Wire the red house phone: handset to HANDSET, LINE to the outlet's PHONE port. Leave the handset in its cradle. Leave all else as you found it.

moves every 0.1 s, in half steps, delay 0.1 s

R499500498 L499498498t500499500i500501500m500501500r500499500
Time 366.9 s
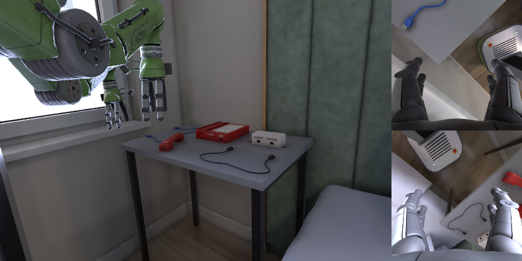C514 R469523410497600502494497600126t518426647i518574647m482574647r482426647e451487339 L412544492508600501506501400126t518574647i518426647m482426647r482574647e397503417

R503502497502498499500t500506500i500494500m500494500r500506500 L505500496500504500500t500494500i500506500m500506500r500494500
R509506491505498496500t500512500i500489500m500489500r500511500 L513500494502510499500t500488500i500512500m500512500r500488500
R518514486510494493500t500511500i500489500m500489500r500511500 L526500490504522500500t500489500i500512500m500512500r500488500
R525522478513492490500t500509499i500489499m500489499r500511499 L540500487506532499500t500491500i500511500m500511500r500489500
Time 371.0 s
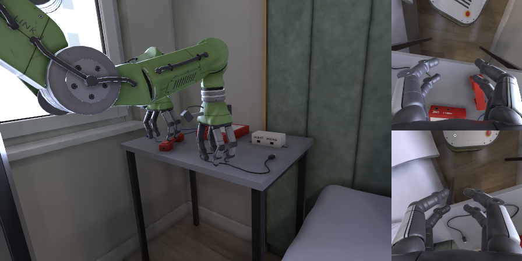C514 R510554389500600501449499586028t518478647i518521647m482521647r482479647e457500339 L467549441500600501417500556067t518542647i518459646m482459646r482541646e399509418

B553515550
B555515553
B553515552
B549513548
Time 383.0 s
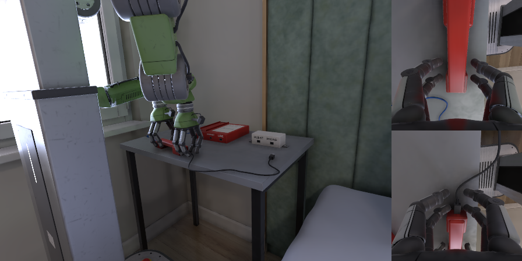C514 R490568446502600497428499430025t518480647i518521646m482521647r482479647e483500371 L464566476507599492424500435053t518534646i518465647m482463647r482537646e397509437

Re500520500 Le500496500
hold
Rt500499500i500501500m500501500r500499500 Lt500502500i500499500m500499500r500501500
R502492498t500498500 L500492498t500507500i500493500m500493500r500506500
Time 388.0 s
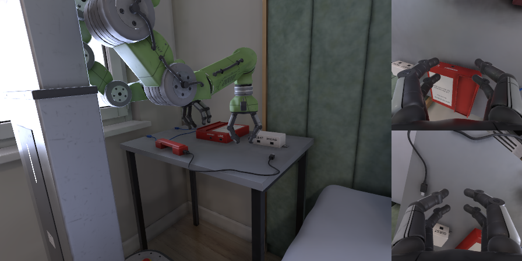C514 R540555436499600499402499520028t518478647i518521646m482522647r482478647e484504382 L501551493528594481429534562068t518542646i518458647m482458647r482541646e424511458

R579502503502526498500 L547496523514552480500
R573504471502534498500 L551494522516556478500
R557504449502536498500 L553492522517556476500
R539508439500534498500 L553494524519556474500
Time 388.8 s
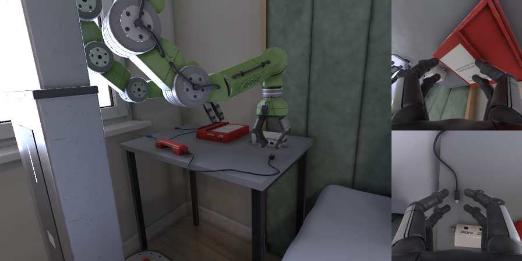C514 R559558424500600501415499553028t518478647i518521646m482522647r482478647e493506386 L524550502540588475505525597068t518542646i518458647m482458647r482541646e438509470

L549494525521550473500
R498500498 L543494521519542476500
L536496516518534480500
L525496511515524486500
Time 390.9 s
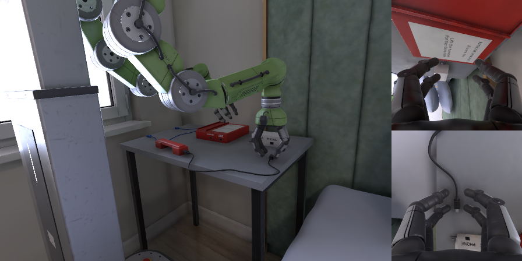C514 R558566423500600500416500554027t518479647i518521646m482521647r482479647e491509385 L538549509549583472550500587068t518542646i518458647m482458647r482541646e447504477

R498516498
hold
R498500498
Rt500503500i500498500m500497500r500503500
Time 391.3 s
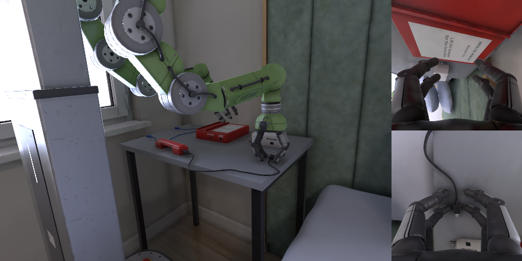C514 R558569423500600500416500554027t518479647i518521646m482521647r482479647e490510385 L538549509549583472550500587068t518542646i518458647m482458647r482541646e447504477

Rt500505500i500496500m500495500r500505500
Rt500505500m500495500r500505500
Rt500505500i500496500m500495500r500505500
Rt500505500i500496500m500495500r500505500
Rt500505500i500496500m500495500r500505500
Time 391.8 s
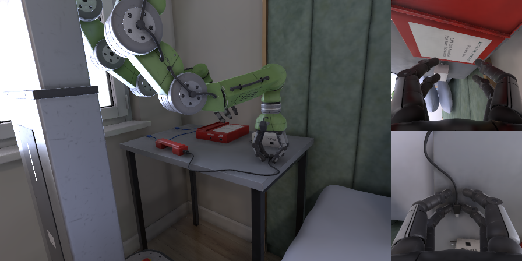C514 R558569423500600500416500554017t518484647i518518646m482516647r482484647e490510385 L538549509549583472550500587068t518542646i518458647m482458647r482541646e447504477

Rt500505500i500496500m500494500r500505500
Rt500505500i500496500m500499499r500500499
Rt500505500i500496500m500500499r500500499
Rt500505500i500496500
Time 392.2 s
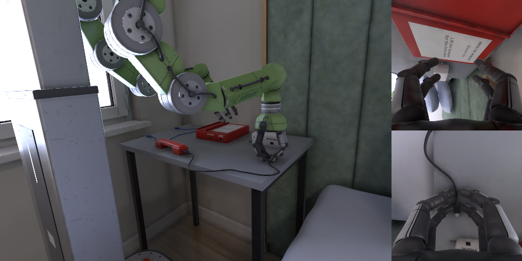C514 R558569423500600500416500554007t519491647i518513646m482514648r482486647e490510385 L538549509549583472550500587068t518542646i518458647m482458647r482541646e447504477

Rt500505500i500496500
Rt500505500i500496500
Rt500505500i500495500
Ri500495500
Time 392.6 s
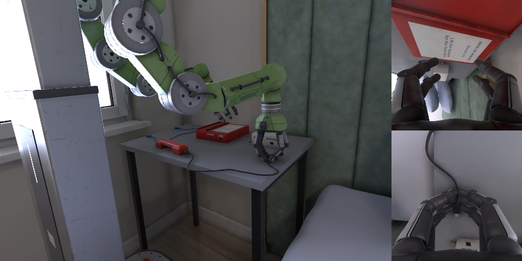C514 R558569423500600500416500554000t519495647i518510647m482515647r482485647e490510385 L538549509549583472550500587068t518542646i518458647m482458647r482541646e447504477

Ri500493499
Ri500492499
Ri500492499
Rt500509496i500489495m500492497r500508497
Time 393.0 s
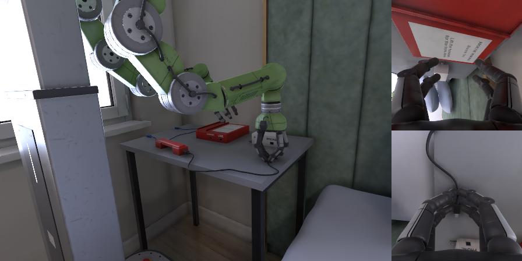C514 R558569423500600500416500554000t519496648i518509648m482515647r482485647e491510385 L537549509549583472550500587068t518542646i518458647m482458647r482541646e447504477

Rt500521488i500472484m500474488r500525488
Rt500532478i500459469m500461475r500539475
Rt500534475i500455464m500458471r500541471
Rt500531477i500457465
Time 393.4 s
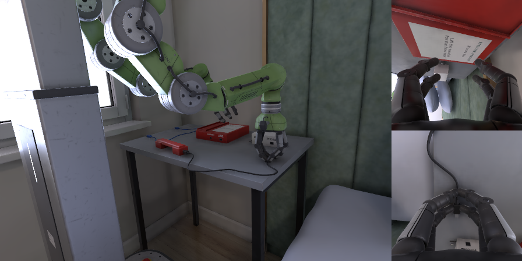C514 R558569423500600500416500554000t519499647i518507647m482512646r482487646e491510385 L538549509549583472550500587068t518542646i518458647m482458647r482541646e447504477

Rr500541472
hold
hold
R498490500 L498508500
R496476500i500456465 L498518502
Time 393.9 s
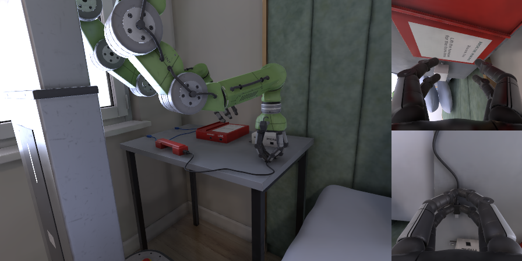C514 R558569423500600500416500554000t519499647i518508647m482512646r482488645e491510385 L538549509549583472550499587068t518542646i518458647m482458647r482541646e447504477

R494456505500502498500 L498526502
R487444510 L498530502
R465450530500502500500 L498528500500500502500
R443466551500504502500 L498522498
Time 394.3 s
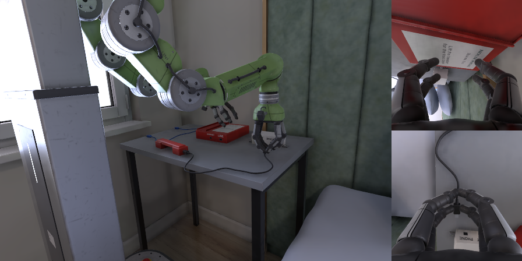C514 R556560425501600500416501555000t519499647i518508647m482512646r482488645e490508385 L538555509549583472550500587068t518542646i518458647m482458647r482541646e447505478

R429480565498506502500 L500518498
R421488569498506502500 L500516498
R420494574500506502500
R420496576500506502500 L498514496
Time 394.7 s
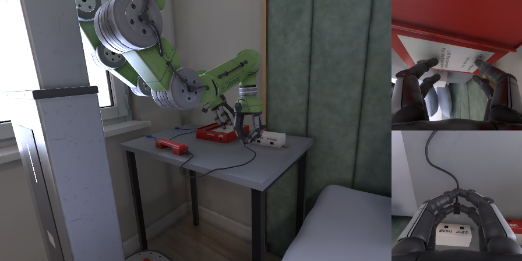C514 R541556438500600499418501558000t519499647i518508647m482512646r482488645e488507385 L538557509548583472550500587069t518541646i518457646m482458647r482541646e448504478

R420496576500506502500
R420494576500506502500
R420494576500506504500 Lt500501501i500502502
R420492576500506504500e506496536
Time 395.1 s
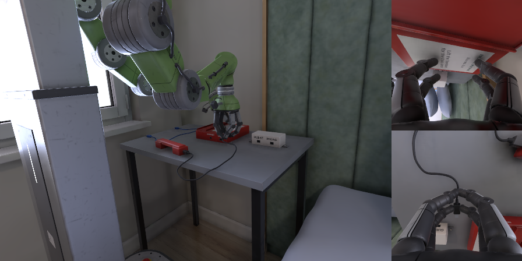C514 R524555454500600498421501561000t519499647i518508647m482512646r482488645e488508388 L538557509548583472550500587069t518541646i518457646m482458647r482541646e448504478

R420494574500506502500e503494542
R422494573500506502500e501494546
R427498569500506502500 Lt500502500i500503501
R437502564500506504500
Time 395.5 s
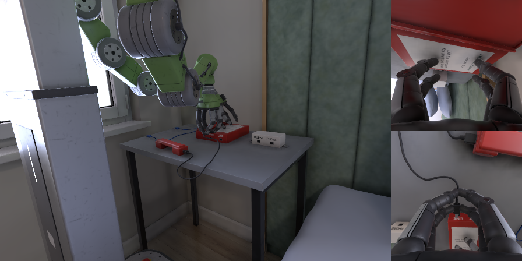C514 R508554469499600497424501565000t519499647i518508647m482512646r482488645e489507397 L538556510548583472550501587069t518541647i518457646m482458647r482541646e448504478

R458516553
R481532544502502502500
R502544532 Li500503501
R513548523 Lt501502500
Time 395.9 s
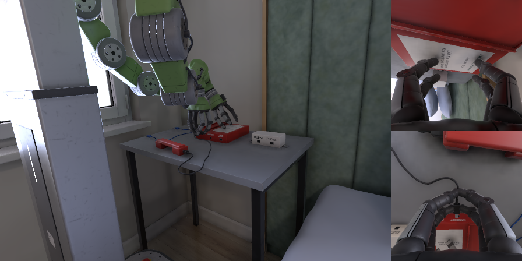C514 R501559479499600497425501566000t519499647i518508647m482512646r482488645e488508406 L538556509548583472550501587069t518541647i518457646m482458647r482541646e449504478

R514542515 Li500504501
R511530511
R507516505
R504504502 Lt501503500
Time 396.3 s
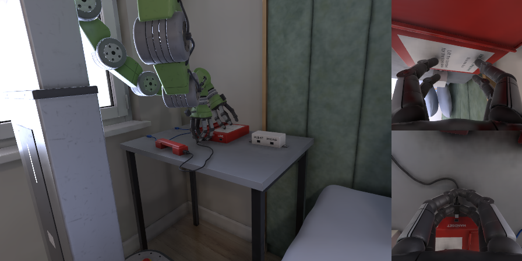C514 R503566482498600497425501566000t519499647i518508647m482512646r482488645e489509409 L538556509548583472550501587069t518542647i518457646m482458647r482541646e448504478

Li500504502
hold
Lt500502500
Li500504501
R502502500
hold
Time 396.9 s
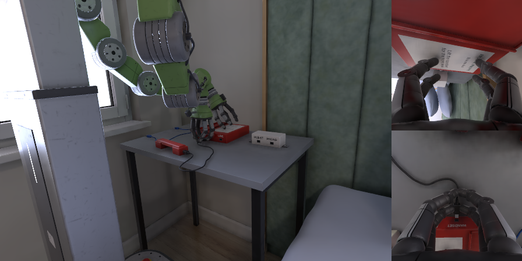C514 R503567482498600498425500566000t519499647i518508647m482512646r482488645e489510409 L538556509548583472550501587069t519543646i518458647m482458647r482541646e449504478

hold
hold
R507500505498500502500
R513498509496498504500 L500516496502500498500t500501501i500505501
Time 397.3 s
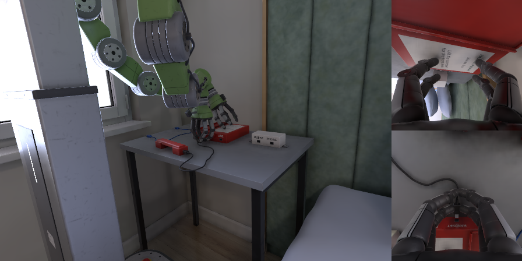C514 R503567482498600497425500566000t519499647i518508648m482512646r482488645e489510409 L538556509548583472550501587069t519543646i518458647m482458647r482541646e449504478

R516498512496496504500
R513500511
R509500509 Lt500501500
R509500507502500498500 Li500506500
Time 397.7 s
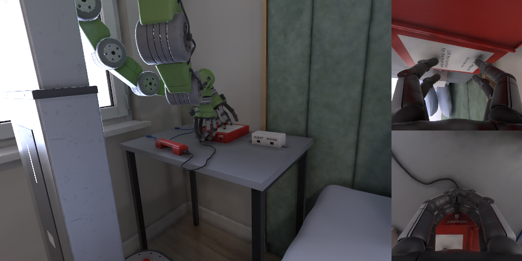C514 R506567485496600495424500565000t519499647i518508648m482512646r482488645e491508413 L538556510548583472550501587069t519542647i518457647m482458647r482541646e448504478

R509500507504500496500
R509500509504500496500
R509498509
R511498509
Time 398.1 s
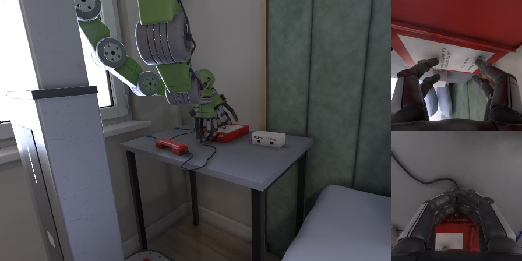C514 R507567486497600496424500565000t519499647i518508648m482512646r482488645e491508413 L538556509548583472550501587069t519543647i518458646m482458647r482541646e448504478

R511498511
R512498513
R511498511 Lt500499500i500505501
hold
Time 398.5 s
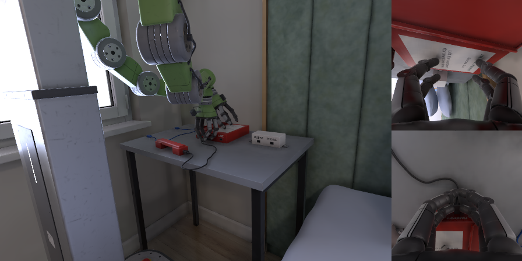C514 R508567487497600496424500565000t519499647i518508648m482512646r482488645e492508414 L538556509548583472550500587069t518543647i518459646m482458647r482541646e448504478

hold
R504498502500500502500 Lt500498500
R502496500496500504500
R500498498
Li500505501
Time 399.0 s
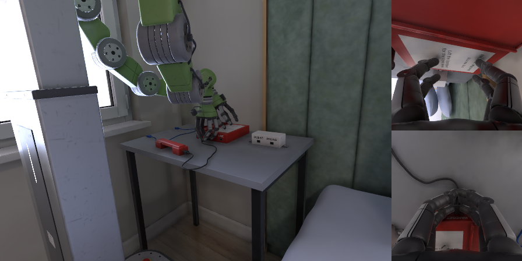C514 R508567487496600496424500565000t519499647i518508648m482512646r482488645e492507415 L538556510548583472550501587069t518543647i518458646m482458647r482541646e449504478

R500498496
hold
hold
R500500500 L492506497
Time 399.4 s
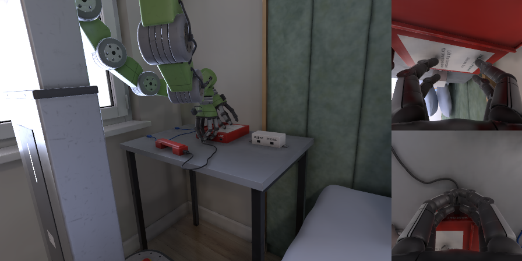C514 R508567487496600495424500565000t519499647i518508648m482512646r482488645e492507415 L538556510548583472550501587069t518542646i518457646m482458647r482541646e449504478

R502500502t500530478i500456466m500460473r500540473 L484494500
Rt500520486i500467477m500469482r500531482 L475476509500498500500
R502496500t500506495i500484491m500483494r500517494 L468458518498492502500i500501500
R500488498t500489500i500505499m500501501r500499501 L457458529491476511500i500497500
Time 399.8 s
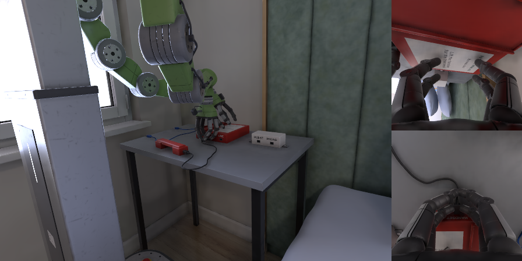C514 R508567487495600495424500565000t519499647i518508648m482512646r482488645e492507415 L536556510548583472550501587064t518541647i518462647m482458647r482541646e447505478

R498476496t500481500i500514499m500508501r500492501 L446470538482458522500t500497500i500504499m500503500r500497500
R495458491t500476500i500520500m500515499r500484500 L444486543475442529500t500492500i500510499m500508500r500492500
R499446488t500479501i500521501m500520499r500480500 L446496542474434533500t500488500i500512500m500512500r500488500
R525450491504498504500m500513500r500487500 L448504540474430533500t500488500i500512500m500512500r500488500
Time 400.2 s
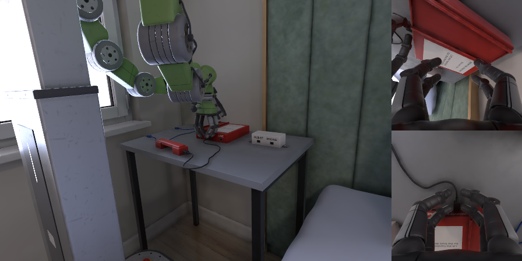C514 R508562486496600495424500565021t519481646i518518646m482519647r482481647e492506414 L525548518544586475523516596058t518538647i518465647m482460647r482539647e443504479

R558460499509496509500t500495500i500507500m500506500r500494500 L450502542478428533500t500488500i500505500m500512500r500488500
R586478508511494511500t500499500 L450504542480428533500t500495500i500505500m500506500r500495500
R598490513514494513500 L450504542481428530500t500495500i500503500m500505500r500495500
R602496512515494510500 L450506542483426528500t500497499i500504499m500504499r500497499
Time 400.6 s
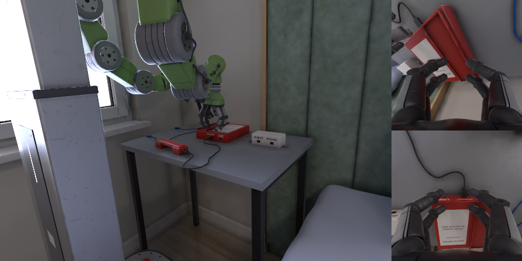C514 R518554487491600501423492563046t519469647i518531647m482531647r482468647e497504415 L515549527535592480468531589034t518524647i518475647m482474647r482526647e442501482

R596496511515494510500r500501500 L450506542485424528500t500491497i500512496m500512496r500488496e498492514
R582496511513494509500 L448504542487424528500t500499500i500502500m500502500r500498500e498492514
R567496508511496505500 L448502540489424525500t500495499i500508498m500508498r500492498e498488516
R549496504508498503500 L448502542491424525500t500504502i500495502m500496502r500504502e498486514
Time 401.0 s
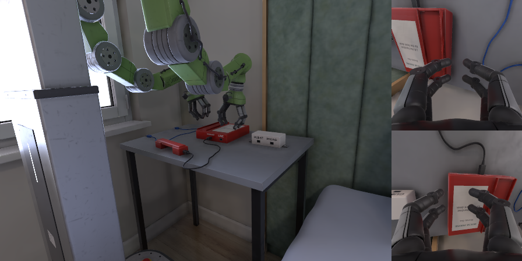C514 R537554490482598510421480558046t519469647i518531647m482531646r482469647e507501419 L504551537525596486422529555019t518518645i518483645m482482645r482518644e440500485

R532498502506498501500 L448504542493422523500t500503501e498488516
L450504542495422523500e498490516
R504496500502500500500 L450502542498422520500r500502501
L448504540500422520500
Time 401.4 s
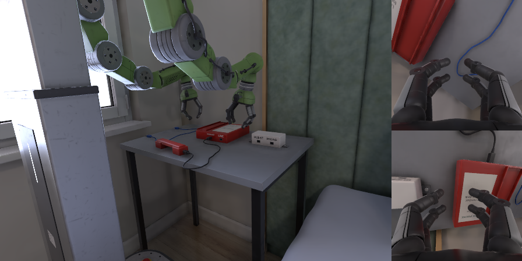C514 R545553491480597513421476556046t519469647i518531647m482531646r482469647e512499420 L495552545516598490402517510025t518521647i518480646m482479646r482521646e439497488

L448506540500420518500i500499500
L450506542504422518500
L448508542506428515500
L450514540505448511500
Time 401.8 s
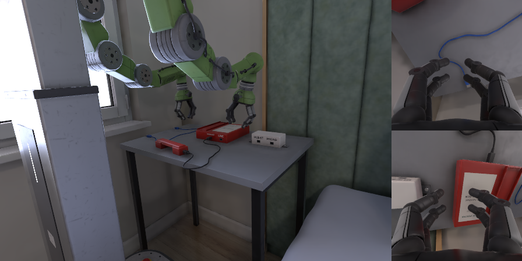C514 R545553491480597514421476556046t519469647i518531647m482531646r482469647e512499420 L483554555505600497414503449028t518522647i518478646m482478646r482522647e438495492

L456522535503470506500
L467522526502488502500
L478514517
L487506508
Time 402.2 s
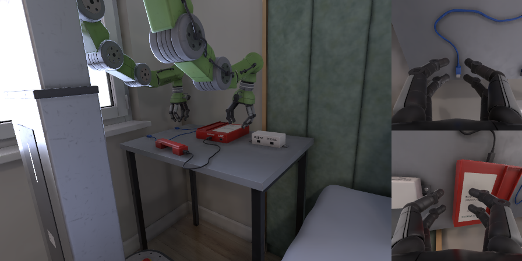C514 R545553491480597514421476556046t519469647i518531647m482531646r482469647e512499420 L474558563500600499431500428028t518522647i518478646m482478646r482522647e436494495

L496500500
hold
hold
hold
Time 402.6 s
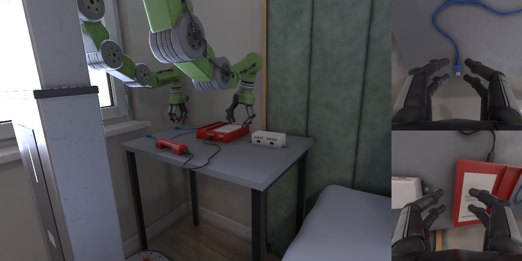C514 R545553491480597514421476556046t519469647i518531647m482531646r482469647e512499420 L472559564500600500431500428028t518522647i518478646m482478646r482522647e436494496

hold
hold
R498498496 L500498496
hold
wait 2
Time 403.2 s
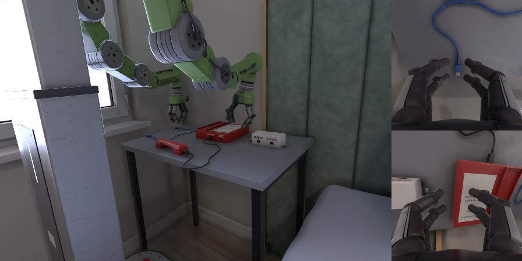C514 R544553491480597514421476556046t519469647i518531647m482531646r482469647e512500420 L472559564500600500430500428028t518522647i518478646m482478646r482522647e436495495

L500510496500496500500t500499500i500501500m500501500r500499500
L499522494500494500500t500496498i500506498m500506498r500493498
L499534492500494500500t500499500i500501500m500501500r500499500
L499538494500496500500
L500538496
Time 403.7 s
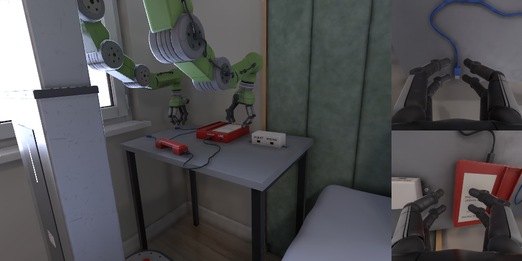C514 R545553491480597514421476556046t519469647i518531647m482531646r482469647e512500420 L472563563500600500433500426023t518520646i518481646m482481646r482519646e436496495

L498528498
L498514496
R500498498
L500500498
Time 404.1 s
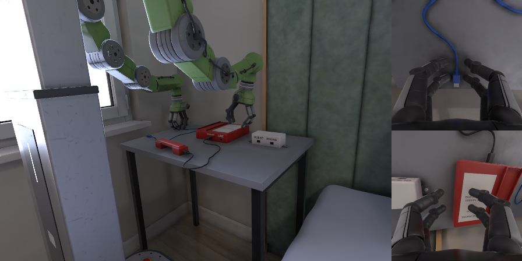C514 R545553491480597514421476556046t519469647i518531647m482531646r482469647e512500420 L472569563500600499433500425026t518521647i518479646m482479646r482521647e436497495

Lt500497500i500502500m500502500r500497500
Lt500495500i500504500m500504500r500495500
Lt500495500m500505500
Lt500495500i500504500m500505500r500495500
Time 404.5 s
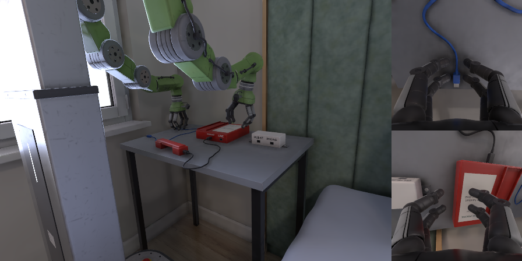C514 R545553491480597514421476556046t519469647i518531647m482531646r482469647e512500420 L472569563500600500433500425022t518518647i518481646m482481646r482519647e436497495

Lt500495500i500504500m500505500r500495500
Lt500495500i500504500m500505500r500495500
Lt500495500i500505500m500505500r500495500
Lt500495500i500505500m500499500r500499500
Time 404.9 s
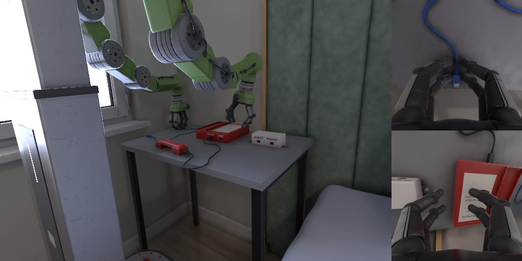C514 R545553491480597514421476556046t519469647i518531647m482531646r482469647e512500420 L472569563500600500433500425011t518512647i518485646m482486647r482515647e436497495

Lt500495500i500505500m500499500
Lt500495500i500505500r500500499
Lt500495500i500505500
Lt500495500i500505500
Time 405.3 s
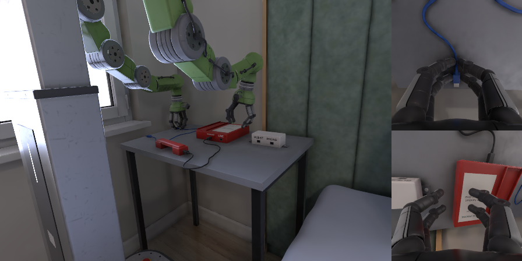C514 R545553491480597514421476556046t519469647i518531647m482531646r482469647e512500420 L472569563500600500433500425000t518506647i518491647m482485647r482515647e436497495

Lt500494500i500506500
Li500507499
Lt500497499i500508499
Lt500489495i500513494m500511496r500490497
